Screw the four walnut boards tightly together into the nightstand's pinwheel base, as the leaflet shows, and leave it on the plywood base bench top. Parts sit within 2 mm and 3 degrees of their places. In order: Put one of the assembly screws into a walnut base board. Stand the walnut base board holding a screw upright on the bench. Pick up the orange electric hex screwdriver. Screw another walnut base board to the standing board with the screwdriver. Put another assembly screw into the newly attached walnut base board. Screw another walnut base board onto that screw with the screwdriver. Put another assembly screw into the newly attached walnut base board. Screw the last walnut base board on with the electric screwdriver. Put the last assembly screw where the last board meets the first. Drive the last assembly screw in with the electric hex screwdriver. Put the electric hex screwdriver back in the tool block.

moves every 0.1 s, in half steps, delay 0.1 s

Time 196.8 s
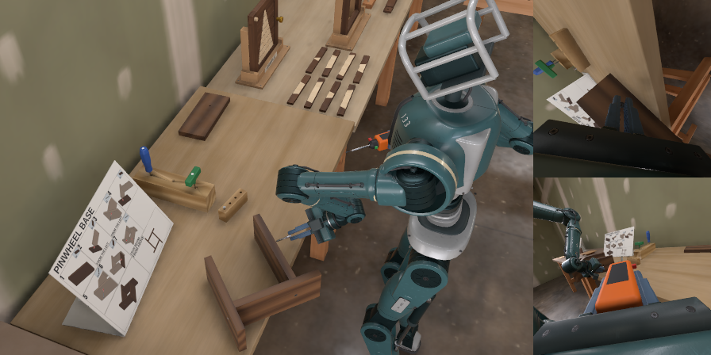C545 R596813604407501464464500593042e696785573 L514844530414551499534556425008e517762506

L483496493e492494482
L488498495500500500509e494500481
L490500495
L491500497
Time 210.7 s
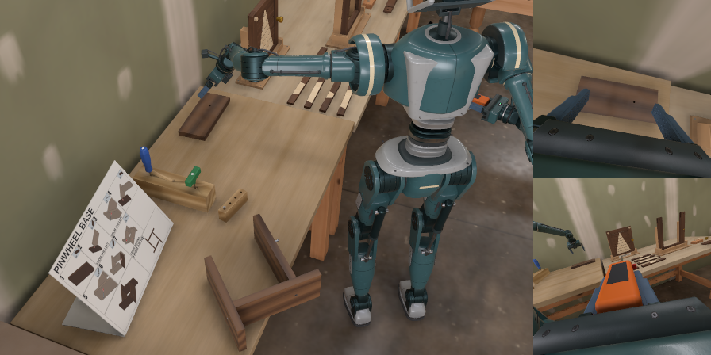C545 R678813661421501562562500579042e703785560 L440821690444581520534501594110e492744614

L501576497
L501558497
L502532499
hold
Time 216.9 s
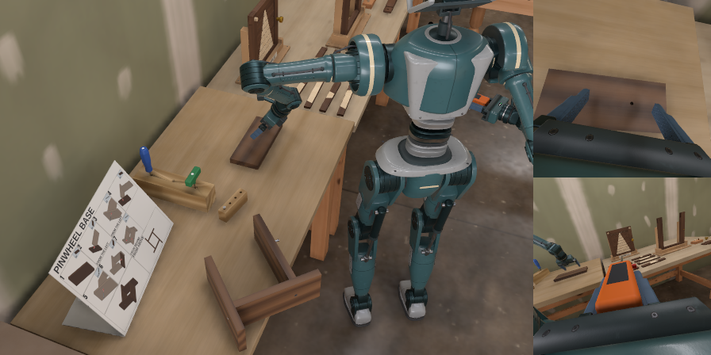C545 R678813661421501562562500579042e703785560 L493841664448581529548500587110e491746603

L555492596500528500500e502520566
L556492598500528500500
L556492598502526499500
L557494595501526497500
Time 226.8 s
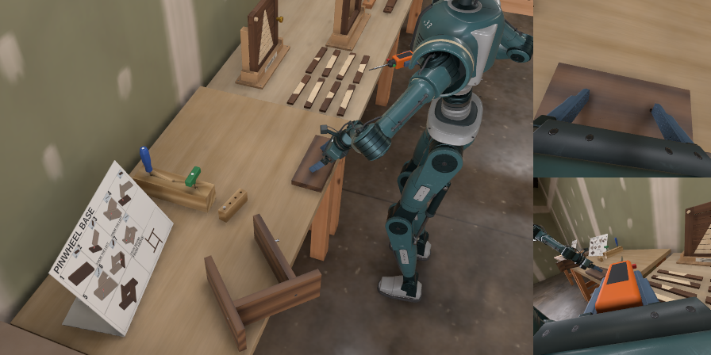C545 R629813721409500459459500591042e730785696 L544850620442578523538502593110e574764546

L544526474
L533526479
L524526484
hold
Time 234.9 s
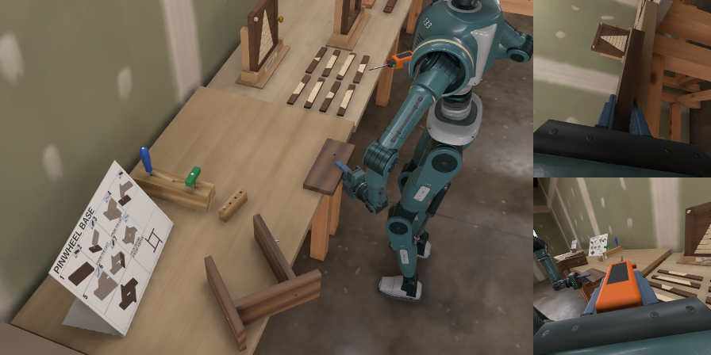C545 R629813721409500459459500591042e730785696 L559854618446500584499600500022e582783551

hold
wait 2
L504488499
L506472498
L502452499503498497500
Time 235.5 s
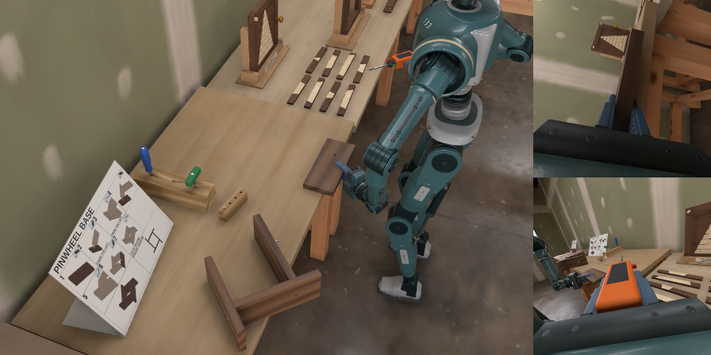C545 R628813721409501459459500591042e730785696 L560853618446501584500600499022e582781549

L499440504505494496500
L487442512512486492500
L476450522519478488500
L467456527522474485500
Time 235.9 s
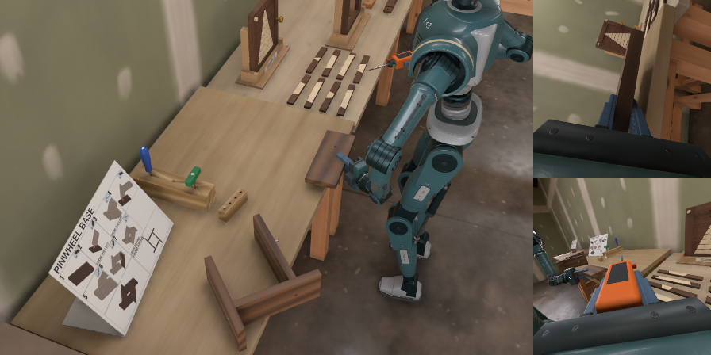C545 R629813721409500459459500591042e730785696 L558842620440499580506600505022e583775545

L467460527520474483500e492500507
L469460527519474481500
L469462527520474483500
L469462527522474483500
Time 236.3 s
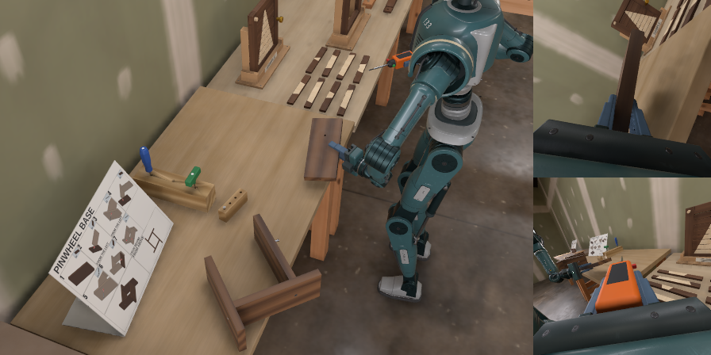C545 R629813721409501459459500591042e730785696 L552835625426498568516597520022e582775546

L469464527522476483500
L469464529522476483500
L470466526520474483500
L470468526520474483500
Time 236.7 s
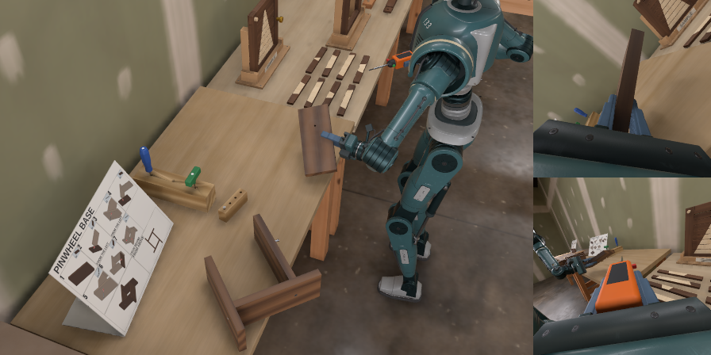C545 R629813721409501459459500591042e730785696 L545827630415499552523589539022e580777548

L470470526520474483500
L470470526520474483500
L472470525520476483500
L472470525520476483500e480514536
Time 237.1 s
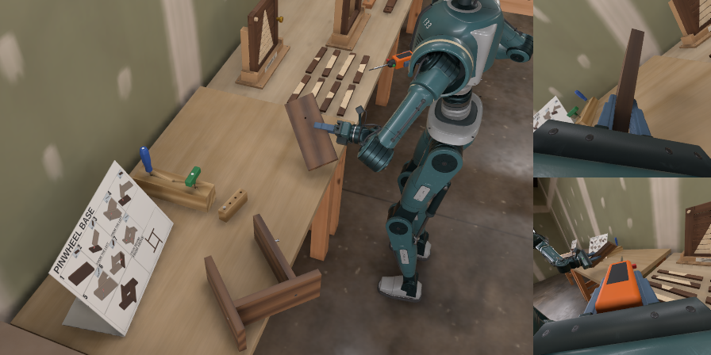C545 R629813721409501459459500591042e730785696 L539821636406505534525579556022e578781553

L472472525520474483500
L473472527520474483500
L473474527520474483500
L473476527520476483500
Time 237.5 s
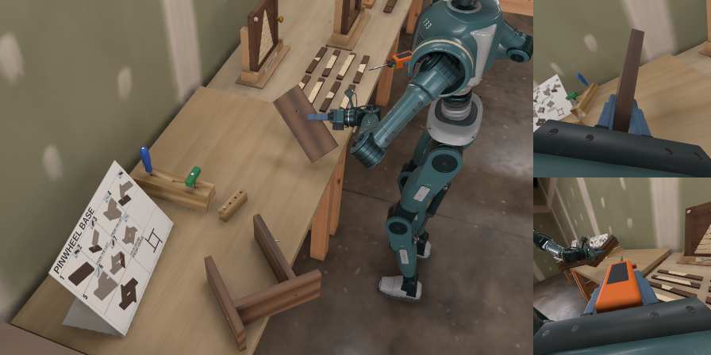C545 R629813721409501459459500591042e730785696 L532815642402516515522564574022e574785564

L472476525520476483500
L474476525518476484500
L475478527520474483500
L475480529520474483500
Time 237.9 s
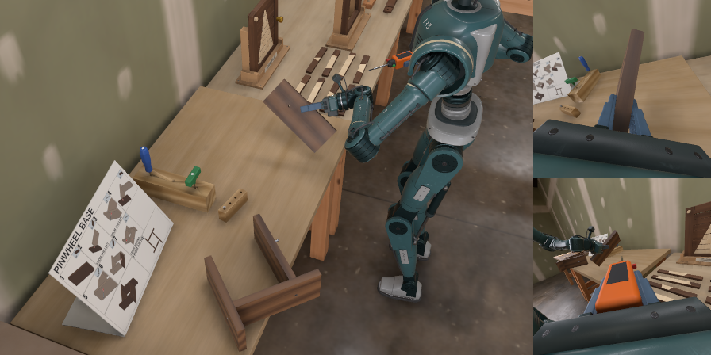C545 R629813721409501459459500591042e730785696 L527811646404527502516551584022e571788572

L475480529520474483500
L475480529520474483500
L475480529520476483500
L475482529520476483500
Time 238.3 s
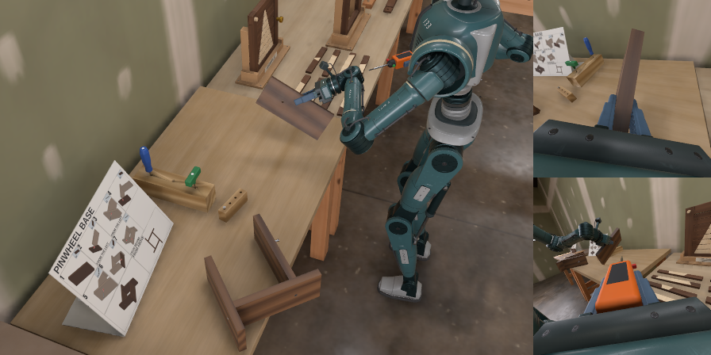C545 R629813721409501459459500591042e730785696 L522807652409540488504536593022e569790584

L477484528520474483500
L477484528520474483500
L478482530520474483500
L478484530519476481500
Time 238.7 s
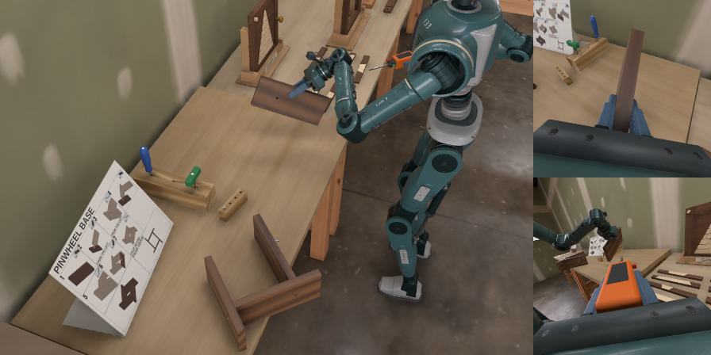C545 R629813721409501459459500591042e730785696 L517804658419555479490522597022e568791597

L478484530519474481500
L478486530520474483500
L479486532520474483500
L480488531518476484500
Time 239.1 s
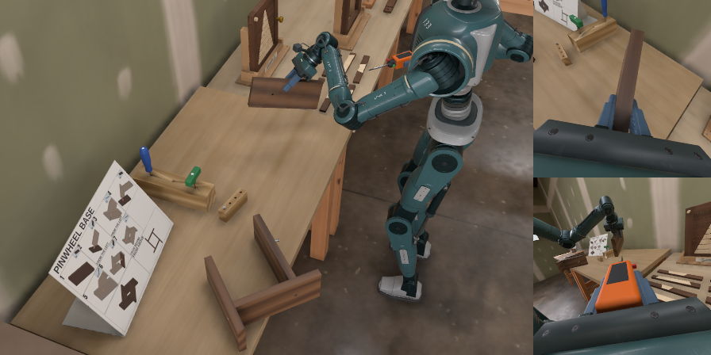C545 R628813721409501459459500591042e730785696 L512801665432569474473510596022e567788610

L482490529518478484500
L484492524515482487500
L489492518512486490500
L495494512507492496500
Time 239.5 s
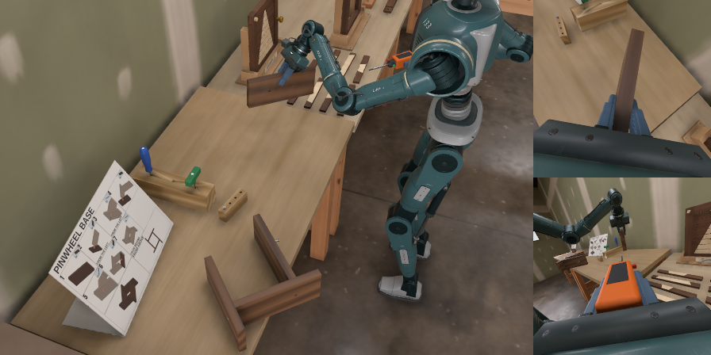C545 R629813721409501459459500591042e730785696 L508800671446580473458502591022e566783621

hold
L500498500
L499498498500500500500
hold
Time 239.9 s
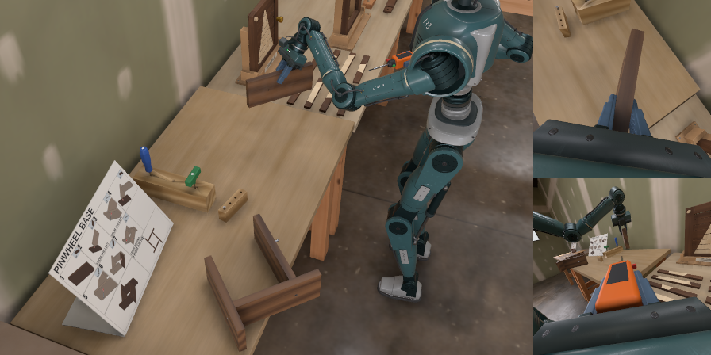C545 R629813721409501459459500591042e730785696 L507800672448582474455500589022e566782623

B500501500
B500503500
L502496499 B500505500
B500507500
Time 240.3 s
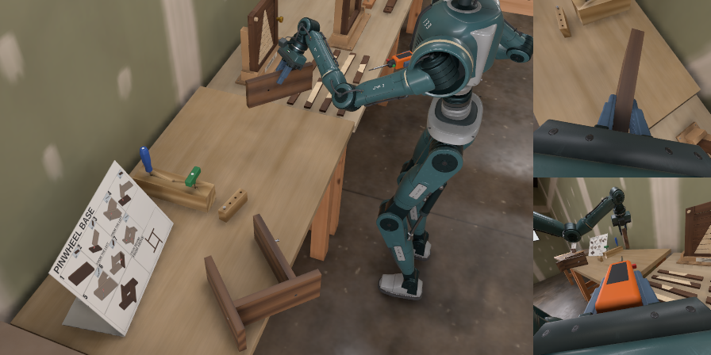C545 R628813720409500459459500591042e729785695 L507800671449582474455500589022e565782622

B499509500
B499512499
B500514499
B500515500
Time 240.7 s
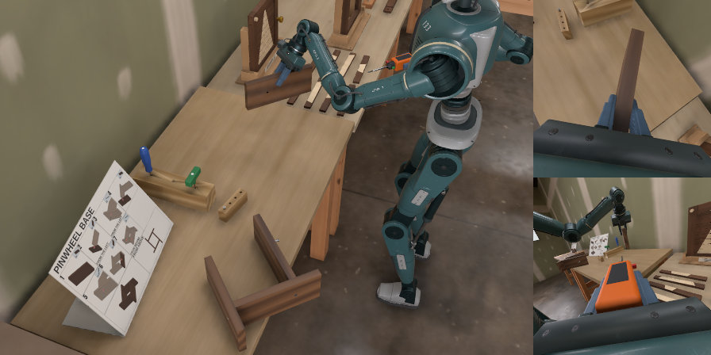C545 R627813717409500459459500591042e729785692 L506800668448582474455500589022e565782619

L500498500499500498500 B499517500
B499519500
B499521499
B499523500
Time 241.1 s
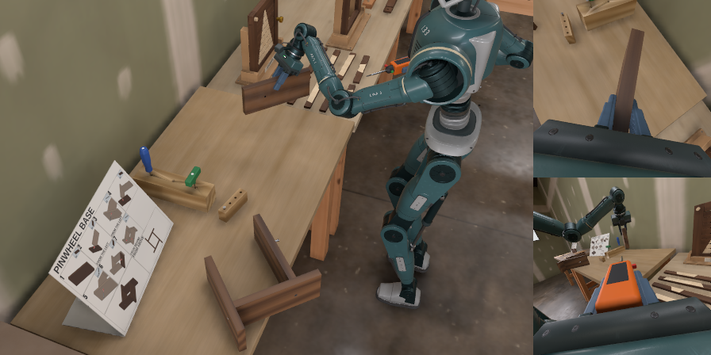C545 R625813710409500459459500591042e726785685 L504800661449582474455501589022e562782612

B499525500
B499527500
B499528499
B499529499
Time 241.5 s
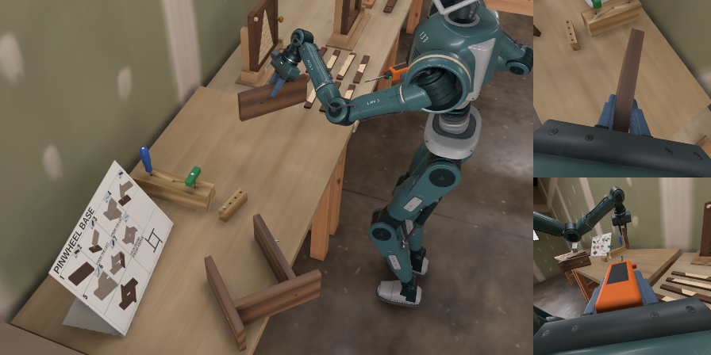C545 R622813700409501459459500591042e723785675 L500799652449582474455500589022e559782603

B499531499
B499533499
B499534499
L500498500 B499535500
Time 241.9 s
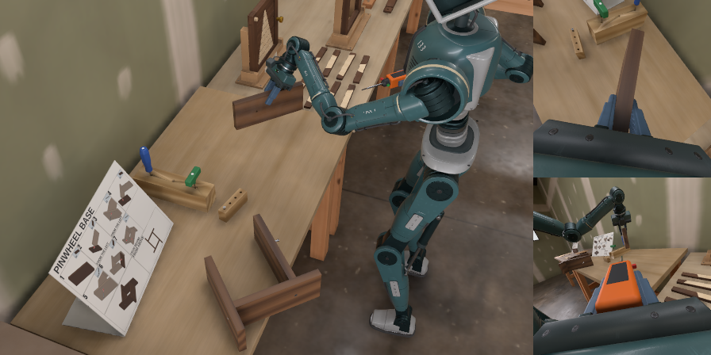C545 R618813688409500460460500591042e719785662 L496799640449582474455500589022e554782591

B499536500
B499537499
B498538499
B498539499
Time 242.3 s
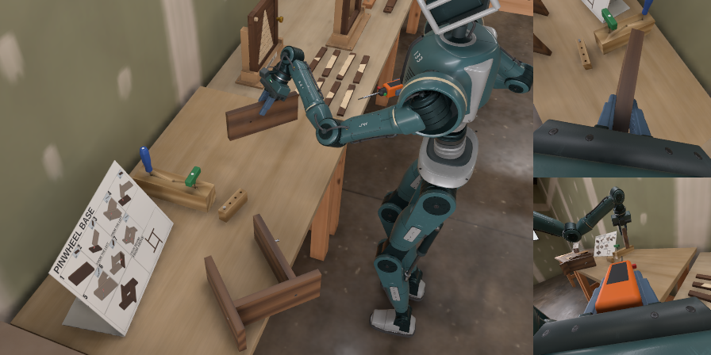C545 R612813672408500460460500592042e713785644 L490800624449582474455500590022e548782573

B498539499
B499540499
B499541500
B499541500
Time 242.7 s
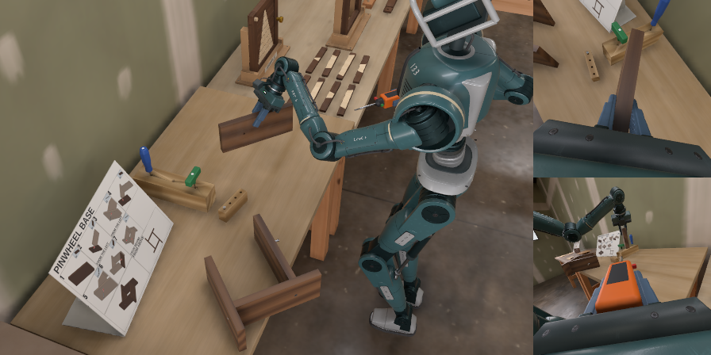C545 R607813656408500460460500592042e707785628 L485800608449582474456500590022e543782557

B498541499
B498542499
B498542499
B499542499
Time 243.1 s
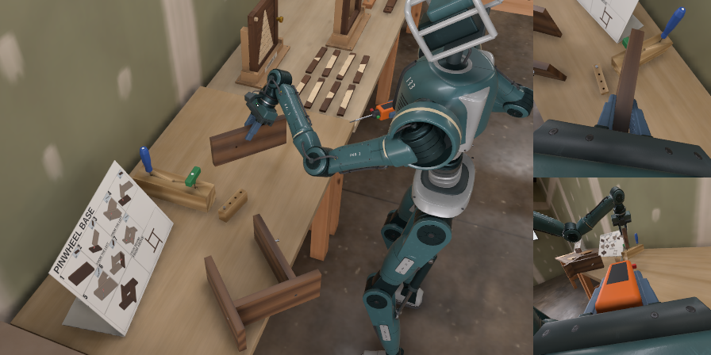C545 R602813641408500460460500592042e703785615 L480800594449582474456500590022e538782544

B499542499
B499541499
B498541499
B498541499
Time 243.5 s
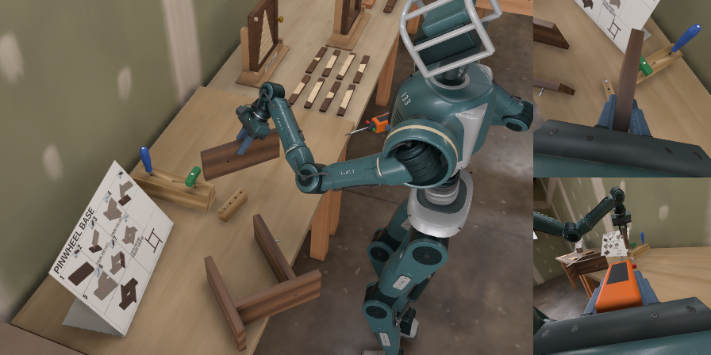C545 R596813623408501460460500592042e696785594 L473800576449582475456500590022e531782524

B498541500
B499540500
B499539499
B499537499
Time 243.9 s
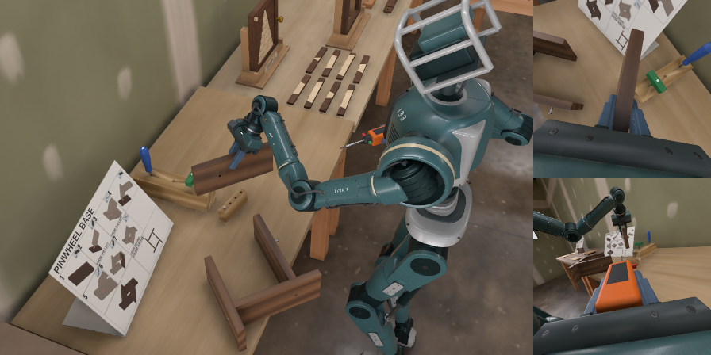C545 R591813608408501460460500592042e692785582 L469800561449582475456500590022e527782512

B499537499
B499536499
B498535499
B498534500
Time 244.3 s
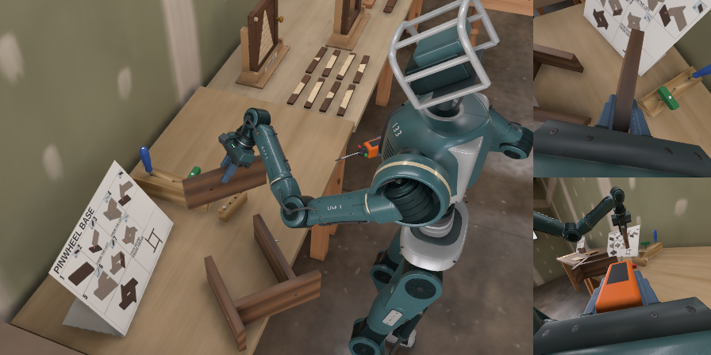C545 R586813594408501461461500592042e687785567 L463800547449582475456500590022e521782497

B499533500
B499531500
B499529499
B499528499
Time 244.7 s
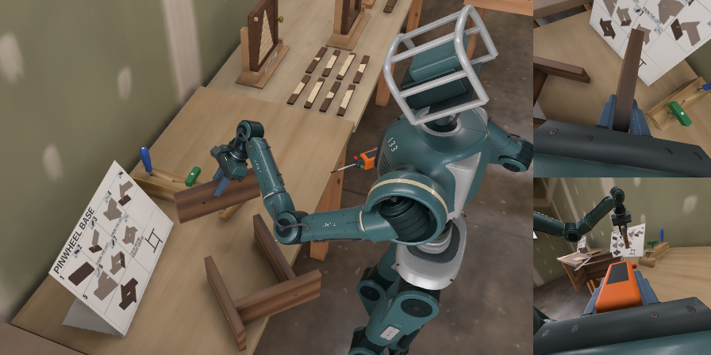C545 R581813580408501461461500592042e682785553 L459800534449582475456500590022e517782484

B499527499
B499525500
B499523500
B499521500
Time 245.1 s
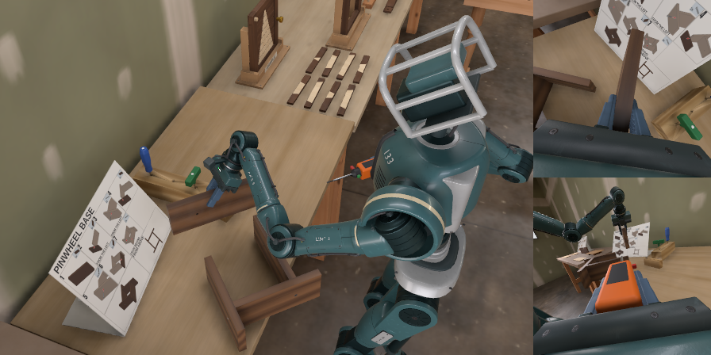C545 R577813568408501461461500592042e678785540 L454800522449582475457500590022e512782471

B499520499
B500517499
B500515500
B500513500
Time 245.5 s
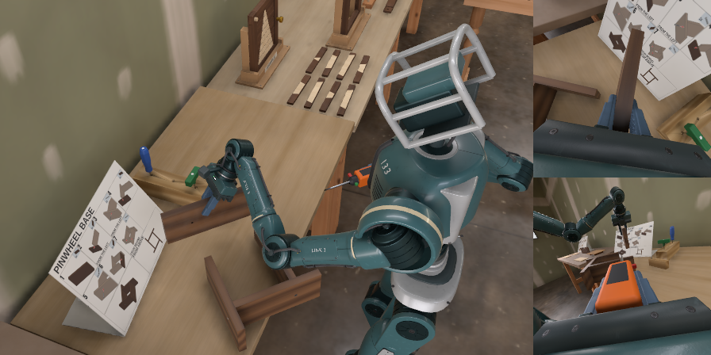C545 R575813562408501461461500592042e676785534 L452800516449582475457500590022e510782466

B499512500
B499510500
B500507500
B500505500
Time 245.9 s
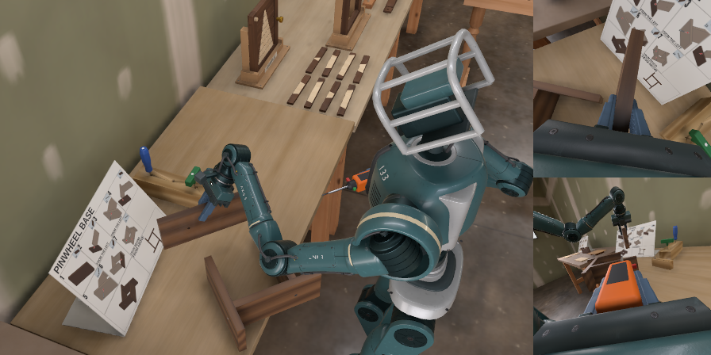C545 R573813557408501461461500592042e674785530 L450800511449582475457500590022e508782461

hold
hold
hold
hold
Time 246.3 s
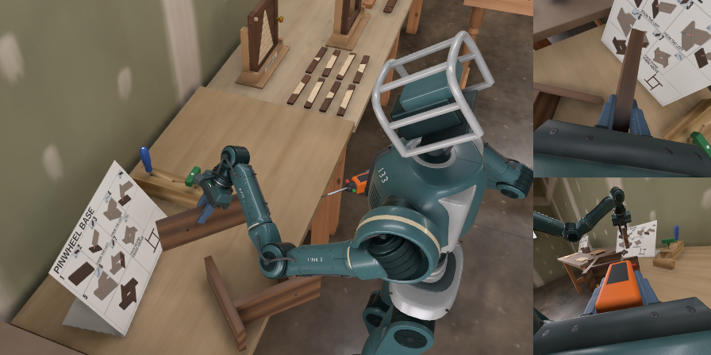C545 R573813556408501461461500592042e673785529 L450800510449582475457500590022e508782460

hold
hold
R484508490 L504518499
R469520480 L508542498
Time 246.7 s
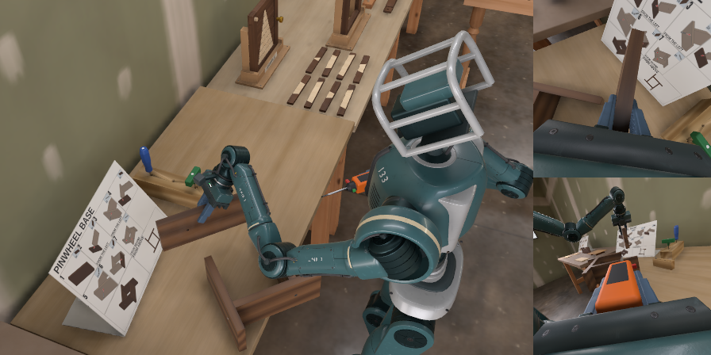C545 R572814555408501461461500592042e673786529 L450801510448582475457500590022e508782460

R451532471500498500500 L510568497500502500500
R441538464 L511580496
R436542462501498502500 L513586496500502500500
R438542463501498502500 L513584496
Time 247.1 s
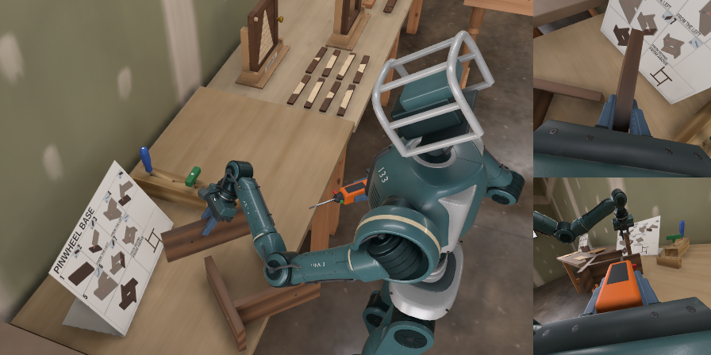C545 R561821549408500460460500592042e668791529 L452815509448582476458500591022e511787457

R446534469 L511570496
R459524475500498500500 L510554497500502500500
R479512486 L506528498
hold
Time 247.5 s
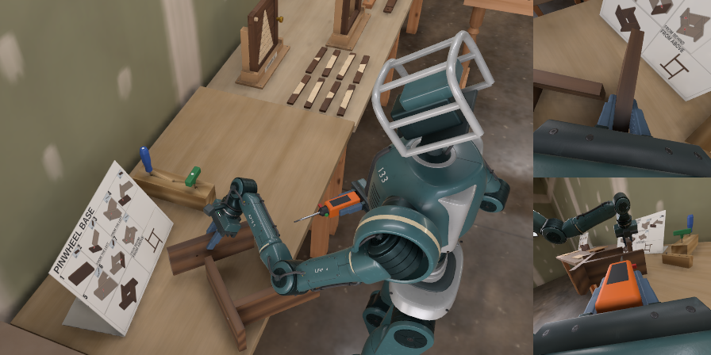C545 R551827543409500459459500591042e660799529 L454830508448582476459500591022e516794454

R502500499
hold
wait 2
L510504497
R500498500 L517514495502498499500
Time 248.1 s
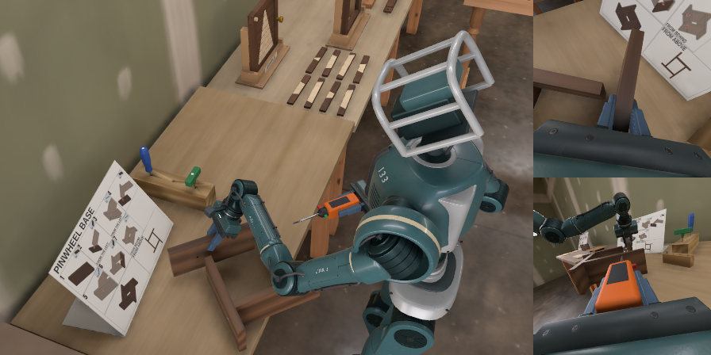C545 R551828543409500459459500591042e660799528 L454830509448582476459500591022e515793454

L527526492
L529528491
L527522487
L522514483
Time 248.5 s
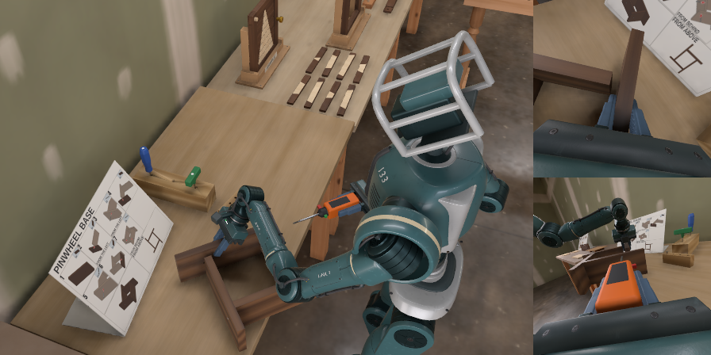C545 R551828543409500459459500591042e660799528 L459835507448582476458500591022e518797452

L516510484500498500500
L508508493
L506508498
L504510499
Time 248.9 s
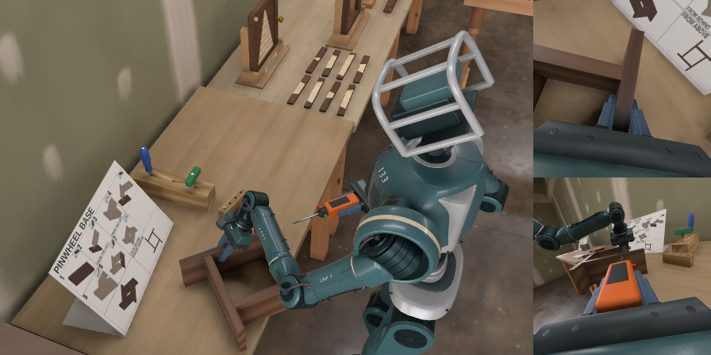C545 R551828543409500459459500591042e660799529 L462838505448582476458499591022e520799449

L504508499
hold
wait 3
L504500499
L503494497
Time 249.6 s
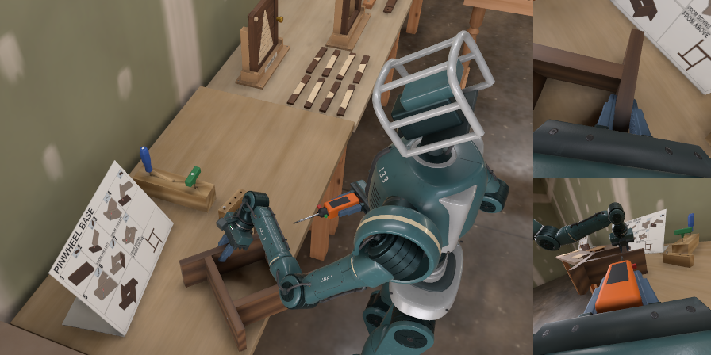C545 R551828543409500459459500591042e660799529 L462838505448582476458499591022e520799449

L503494497
hold
L503502497
L504508499
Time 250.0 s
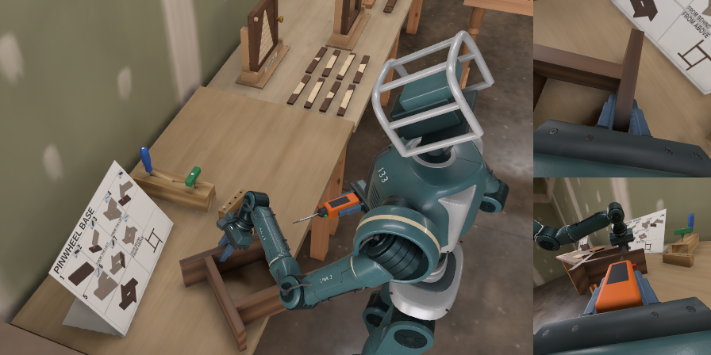C545 R551828543409500459459500591042e660799529 L462837504448582476458499591022e520800448

L504508499
hold
hold
R492522500
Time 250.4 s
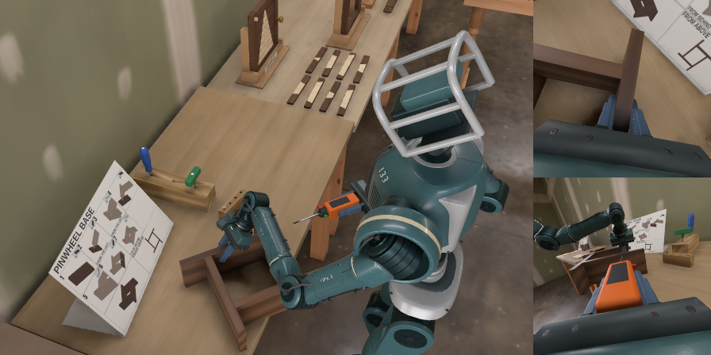C545 R551828543409500459459500591042e660799529 L462838504448582476458499591022e520800449

R485546498
R476562497500502500500
R474564496
R472548492
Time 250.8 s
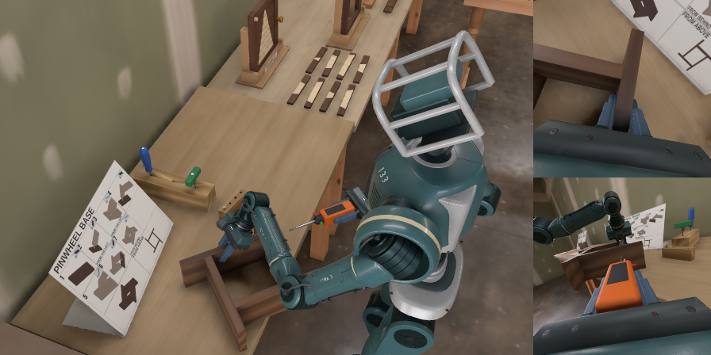C545 R546839543409500460460500591042e653805529 L462838504448582476458499591022e520800449

R474530489
R483512493
hold
hold
